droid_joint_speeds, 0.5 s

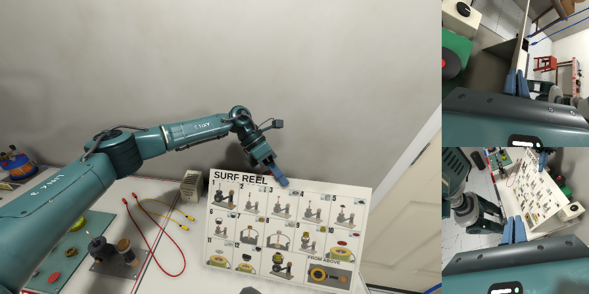R joints 44 127 -50 115 -14 79 -94, 265 -367 381, 15 77 -61, 98 -19 0, 2. L joints 83 10 -84 65 -51 73 -32, 467 -106 257, -39 -66 -65, -87 2 50, 3. Torso joints 445. Base. Camera 117 13 592, 82 12 -56, 15 -99 0

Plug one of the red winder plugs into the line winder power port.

[-0.03, -0.05, 0.05, -0.11, -0.01, 0.09, 0.00, 1.00, 0.00, 0.00, 0.00, 0.00, 0.00, 0.00, 0.00, 1.00, 0.000, 0.000, 0.000, 0.000]
